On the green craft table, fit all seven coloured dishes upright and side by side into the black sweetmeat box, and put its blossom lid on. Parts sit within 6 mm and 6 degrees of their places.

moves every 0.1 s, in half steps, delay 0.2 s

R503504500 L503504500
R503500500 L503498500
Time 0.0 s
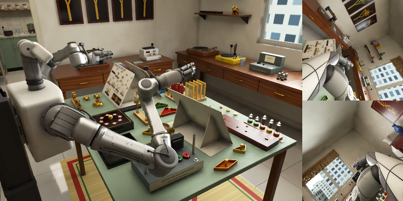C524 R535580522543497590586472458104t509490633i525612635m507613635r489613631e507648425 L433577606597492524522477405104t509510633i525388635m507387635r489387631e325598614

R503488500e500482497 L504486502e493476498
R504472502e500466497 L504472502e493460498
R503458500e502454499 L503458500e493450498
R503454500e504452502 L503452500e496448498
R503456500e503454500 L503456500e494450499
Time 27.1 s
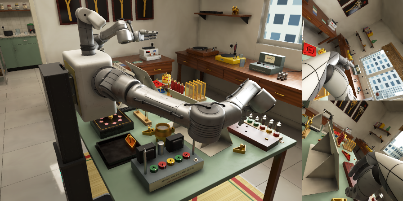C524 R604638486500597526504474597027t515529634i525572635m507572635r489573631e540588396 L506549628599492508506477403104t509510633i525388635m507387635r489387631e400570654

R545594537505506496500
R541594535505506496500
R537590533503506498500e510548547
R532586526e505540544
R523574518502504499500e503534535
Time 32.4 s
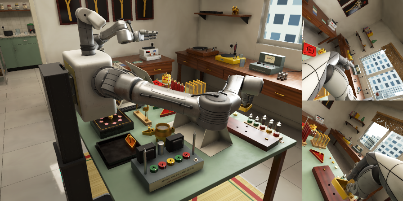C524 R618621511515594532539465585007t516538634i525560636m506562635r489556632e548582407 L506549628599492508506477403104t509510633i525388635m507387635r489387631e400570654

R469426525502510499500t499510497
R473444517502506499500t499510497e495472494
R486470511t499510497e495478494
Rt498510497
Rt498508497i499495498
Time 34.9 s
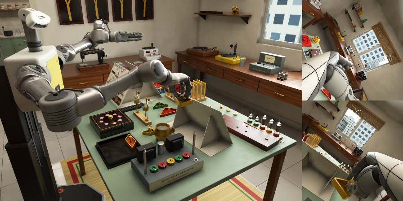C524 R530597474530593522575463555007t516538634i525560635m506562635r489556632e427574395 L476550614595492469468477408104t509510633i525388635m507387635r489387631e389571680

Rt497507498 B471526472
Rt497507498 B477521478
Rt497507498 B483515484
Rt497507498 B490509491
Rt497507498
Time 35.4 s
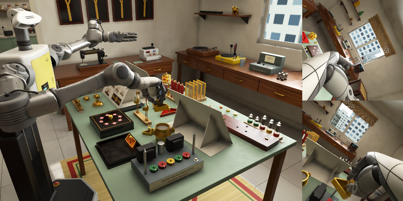C524 R501598465532593518582463545007t516538634i525560635m506562635r489556632e392574400 L465550611590492457456478413104t509510633i525388635m507387635r489387631e385570689

Rt497507497
Rt497507497
Rt497507498
Rt497507498
Rt497507498
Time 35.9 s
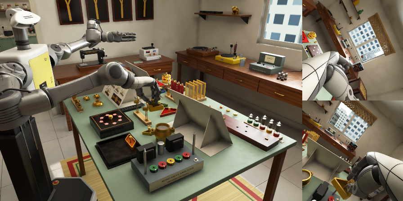C524 R497598465533593517582463543007t516538634i525560635m506562635r489556632e387574402 L465550611589492455455478414104t509510633i525388635m507387635r489387631e385570690

Rt497507498
Rt497507498
Rt497507498i499497499
Rt497507498
R501502504t497506498
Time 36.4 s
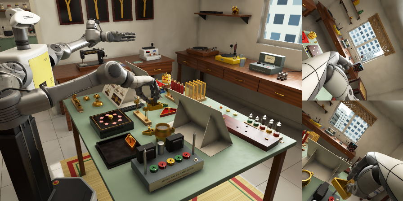C524 R497597466533593517582463544007t516537634i525560635m506562635r489556632e387574401 L463550612589492456455478414104t509510633i525388635m507387635r489387631e384569691

R492518516t497505498i500498499
R483542530498502501500t498504499i500498500m500498499
R473564545498506501500t498504499i500499500
R469576553498510501500t498504499
R467580559498512504500t498504499
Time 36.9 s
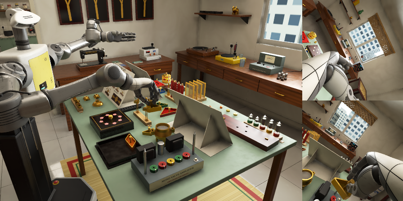C524 R495602468533593516582463543008t516537634i525560635m506562635r489556632e387576401 L463549612589492456455478414104t509510633i525388635m507387635r489387631e384569691

R468582564498512504500t498505499
R468582564498512504500t498505499
R468582564498512504500t498504499
R468580561498514504500t498504499
R467582559496514505500t498504499
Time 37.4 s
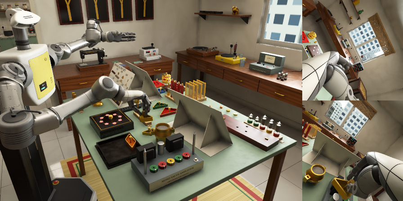C524 R485622483532594511587466535008t516537634i525561636m506562635r489556632e389595405 L464550612589492456455478414104t509510633i525388635m507387635r489387631e384569691

R464582559495514504500t498504499
R461580559497514502500t498504499e502572536
R457580556498514504500t498504499
R452580553498512504500t498504499
R450580550498512504500t498504499
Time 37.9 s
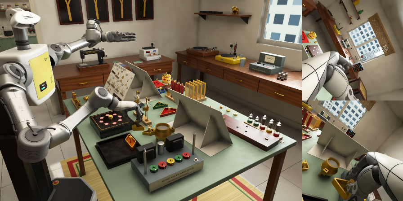C524 R475643498530595505592469523008t516537634i525561636m506562635r489556632e392617415 L464550612589492456455478414104t509510633i525388635m507387635r489387631e384569690

R452580546498512504500t498504499
R459578538498510504500t498504499e478556534
R467574532498508504500t498504499e476546525
R479564523t498504499m500498500e476534515
R490552513500502503500t498504499
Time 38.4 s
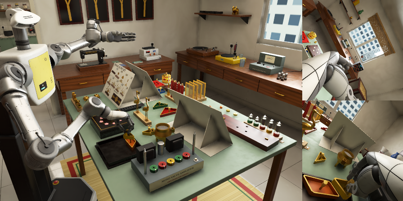C524 R462664509528596500595473513008t516537634i525561636m506562635r489556632e389636427 L464549612589492456455478414104t509510633i525388635m507387635r489387631e384569690

R496532505t498504498
Rt498504498
Rt498504499
Rt498504499
Rt498504499
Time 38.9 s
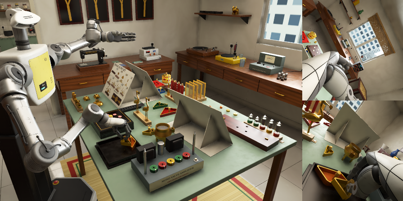C524 R458675512526596499596474511008t516537634i525561636m506562636r489556632e386642430 L464549611589492456455478414104t509510633i525388635m507387635r489387631e385570690

Rt498504499
Rt498504499
R502500506t498504499m500498499
Rt498504499
Rt498504499
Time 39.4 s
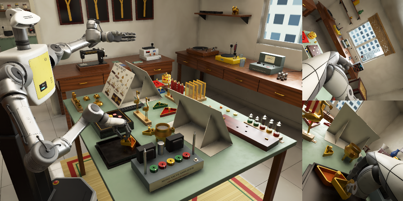C524 R458675512526596499596474511008t516537634i525561636m506562636r489556632e386642430 L464550612589492456455478414104t509510633i525388635m507387635r489387631e385570690

Rt498504499
Rt498504499
Rt498504499
R503504500499500506500t498504499
R503504498497502512500t498504499
R503504498t498504499
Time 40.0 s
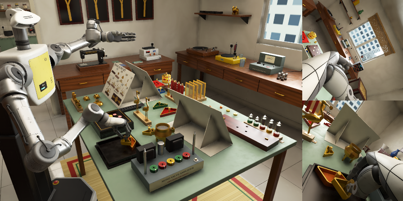C524 R458674513526596499596474511008t516537634i525561636m506562636r489556632e386642431 L464549612589492456455478414104t509510633i525388635m507387635r489387631e385570690

Rt498504499
R503508500t498504499
R503514500t498504499
R501520502t498504499
R501522502t498504499
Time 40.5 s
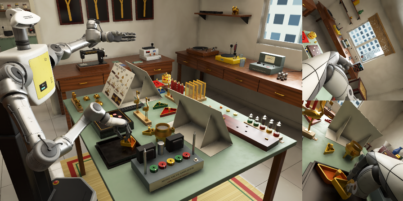C524 R458676512521598498597479511008t516537634i525561636m506562636r489556632e387641431 L464549612589492456455478414104t509510633i525388635m507387635r489387631e385570690

R502522503t498504499
R505520504t498504499
R505520504t498504499
R504518502t498504499
R502512503t498504499e496494491
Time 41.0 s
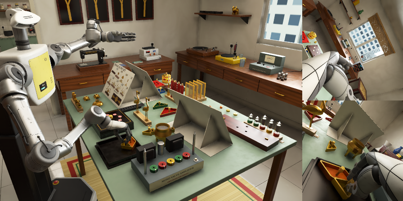C524 R459681512521598498597479511008t516537634i525561636m506562636r489556632e386643432 L464549612589492456455478414104t509510633i525388635m507387635r489387631e385570690

Rt498504499e498492491
Rt498503499
Rt498503499
Rt498503499
Rt499501500i500499500m500499500
Rt500499500i500501500m500501500
Rr500501500
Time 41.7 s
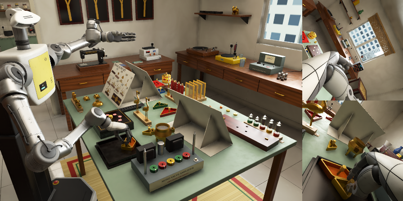C524 R459682512521598498597479511008t516538634i525561636m506562636r489556632e386643432 L464550612589492456455478414104t509510633i525388635m507387635r489387631e384569690

Rt500499500i500501500m500501500r500502500
Rt500499500i500502500m500501500
Rt500497500i500503500m500503500r500503500
Rt499494500i500508500m500507500r500508500
Rt499495500m500506499r500509500
Rt500498500m500503499r500509500
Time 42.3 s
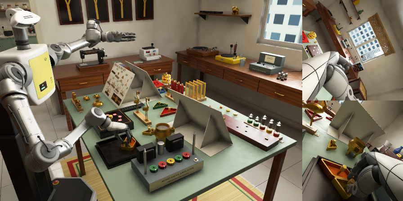C524 R459683512521598498597479511012t516536634i525563636m506565636r489558632e386643432 L464550612589492456455478414104t509510633i525388635m507387635r489387631e384569690

Ri500501500r500507500
hold
R503498500 Lt500499500i500501500m500501500r500501500
R504478495500498500500t500497500i500502500m500502500r500503500 Lt500498500r500503500
R506452488 Lt500490502i500506501m500504500r500505500
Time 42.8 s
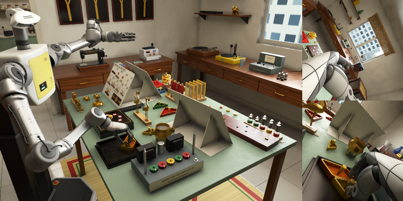C524 R459683512521598498597479511022t515532634i525570636m506570635r489570631e386643432 L464549612589492456455478414104t509510633i525388635m507387635r489387631e384569690

R511432472500494497500 Lt501497500i500503500m500502500r500502500
R517424453502490493500 Lt501497500i500505500m500505500r500504500
R521426435502488493500e481428420 Lt500499499i500503500m500505500r500504500
R523432426502488493500e471420417 Lt501497500i500504500m500505500r500505500
R525436422504488492500e459416418 Lt501496500i500504500m500505500r500505500
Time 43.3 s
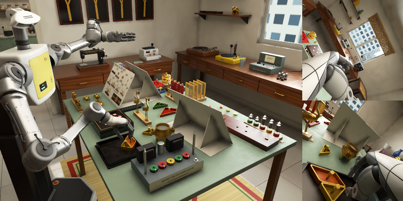C524 R461669506524597500596477515027t515529634i525572636m506572635r489573631e386635424 L464550612589492455455478414096t510504634i525393635m506391635r489391631e384569690

R523436421506488491500e450414422 Lt500493501m500502500r500506500
R518436420503488490500e444410427 Lt500499500i500501500r500501500
R512436422503488490500 Lt500497500i500503500m500503500r500502500
R507432422506488491500 Lt501497500i500505500m500505500r500505500
R501430424506488491500 Lm500505500r500505500
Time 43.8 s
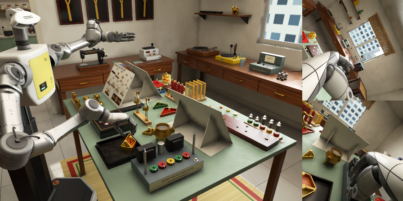C524 R466652487530595506592469524027t515529634i525572636m506572635r489573631e378613405 L464550611589492455455478414085t511498634i525399635m506397635r489399631e384569690

R494428428504488492500 Lt501496500i500505500m500505500r500505500
R487426432505488494500 Lt501496500i500505500m500505500r500505500
R483428440504490495500 Li500505500m500505500r500505500
R481434447504492495500 Lt501496500i500505500m500505500r500505500
R485446459 Lt501496500i500505500m500505500r500505500
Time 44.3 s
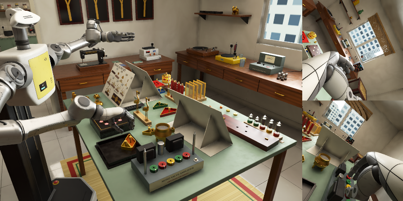C524 R466633467537592513586461533027t515529634i525572636m506572635r489573631e361588392 L464549611589492455455478414074t511494634i525405635m506403635r489404631e384569691

R489460471500498500500 Lt501496500i500504500m500505500
R497480485 Lt501496500m500504500
R502494496 Lt500495500i500503500m500502500
Lt500499500i500501500
Lt500499500i500501500m500501500
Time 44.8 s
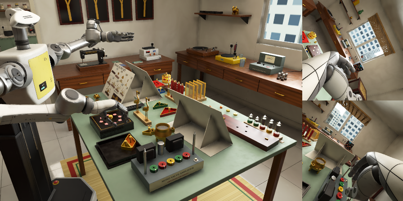C524 R461618455539591517583458536027t515529634i525572636m506572635r489573631e350569390 L463549612589492455455478414060t512488634i525412635m506411635r489411631e384569691

Li500499500
hold
L502504506
R507502502 L504506509
hold
hold
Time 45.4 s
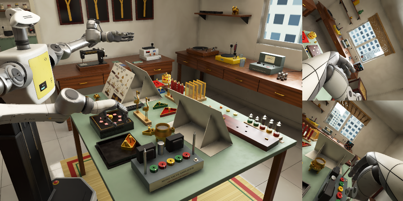C524 R461618455539591517583458536027t515529634i525572636m506572635r489573631e350568390 L464550612589492456455478414057t513486634i525413635m506413635r489412631e384569691

hold
B502502500
B508510500
R506502505500500500500 B517521501
R510502510 B527531501
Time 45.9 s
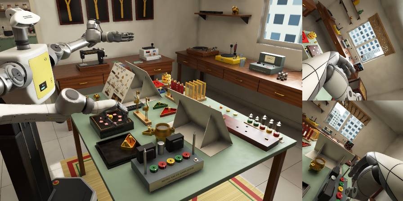C524 R462618455539591517583458536027t515529634i525572636m506572635r489573631e351569391 L464550612589492455455478414057t513486634i525413635m506413635r489412631e383569691

B534539501
B538545502
B539547503
B537543501
B533537500
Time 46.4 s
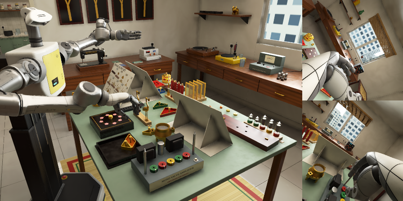C524 R475617474539591517583458537027t515529634i525572636m506572635r489573631e367569407 L477550632589492456455477413057t513486634i525413635m506413635r489412631e399570707

B526530501
B517520500
hold
hold
hold
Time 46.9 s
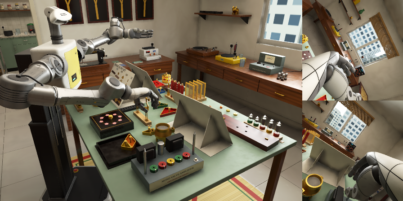C524 R495619490538591518583458537027t515529634i525572636m506572635r489573631e382569425 L496550647590493456456478413057t513486634i525413635m506413635r489412631e415570725

hold
hold
hold
hold
hold
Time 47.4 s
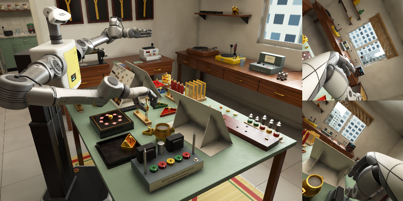C524 R493618490539591518583458537027t515529634i525572636m506572635r489573631e383569425 L494549647589492456455478413057t513486634i525413635m506413635r489412631e414570726

L500502500
R503502500
hold
hold
L504508505500502503500
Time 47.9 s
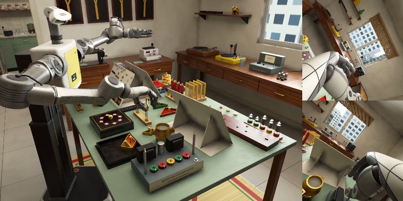C524 R493618490539591518583458537027t515529634i525572636m506572635r489573631e383569425 L494550648590492456456478413057t513486634i525413635m506413635r489412631e414570726

L503514498499504506500
L504520492497504510500
L506528488496506515500e515494494
L507536485494510519500e509492496
L504540482492512523500e511492494
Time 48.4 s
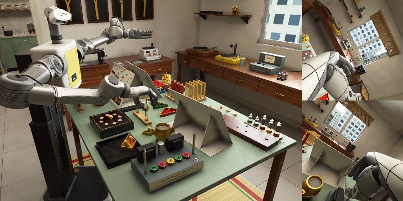C524 R493618491539591517583458537027t515529634i525572636m506572635r489573631e383569425 L494552647589495454455475414057t513486634i525413635m506413635r489412631e414570726

L501546477491514529500e514496495
L497548472488516531500e514492492
R504504502 L491552467486518535500e514494492
L487550462484520539500e514490492
L480548460481520541500e512486493
